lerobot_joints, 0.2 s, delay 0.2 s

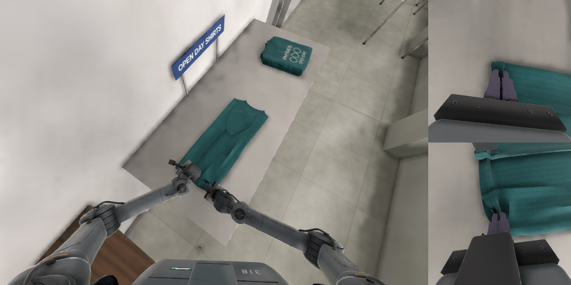R joints 4 25 -70 101 5 -52 11, 284 38 822, 37 37 -86, 83 -55 12, 4. L joints 15 28 -70 93 30 -90 -87, 385 197 822, 26 43 -87, 84 -55 -2, 8. Torso joints 571. Base. Head 2 69. Camera 216 2 1679, 36 1 -93, 3 -100 0
{"right_j1.pos": 3.6, "right_j2.pos": 24.5, "right_j3.pos": -69.8, "right_j4.pos": 101.3, "right_j5.pos": 4.9, "right_j6.pos": -51.6, "right_j7.pos": 11.5, "right_grip.pos": 4, "left_j1.pos": 15.4, "left_j2.pos": 28.1, "left_j3.pos": -69.5, "left_j4.pos": 92.8, "left_j5.pos": 29.9, "left_j6.pos": -89.8, "left_j7.pos": -87.1, "left_grip.pos": 8, "t1.pos": 571.4, "forward.pos": 0.0, "left.pos": 0.0, "turn_left.pos": 0.0, "pan.pos": 1.8, "tilt.pos": 68.8}

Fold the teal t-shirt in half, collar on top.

{"right_j1.pos": 15.8, "right_j2.pos": 27.5, "right_j3.pos": -83.4, "right_j4.pos": 101.4, "right_j5.pos": 2.6, "right_j6.pos": -52.3, "right_j7.pos": 27.2, "right_grip.pos": 7, "left_j1.pos": 15.4, "left_j2.pos": 28.2, "left_j3.pos": -69.5, "left_j4.pos": 93.0, "left_j5.pos": 29.8, "left_j6.pos": -89.8, "left_j7.pos": -87.2, "left_grip.pos": 7, "t1.pos": 570.9, "forward.pos": 0.0, "left.pos": -0.1, "turn_left.pos": 0.0, "pan.pos": 1.8, "tilt.pos": 68.8}
